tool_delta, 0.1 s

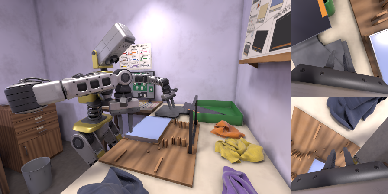R -87 238 530, 0 100 0, -93 0 -37, 26. L 200 311 1090, 30 95 -3, -81 23 -53, 24. Base. Camera 401, -1 20 98, 100 4 0

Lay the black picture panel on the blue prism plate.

R500500500 L498483505516503509500 B500500500
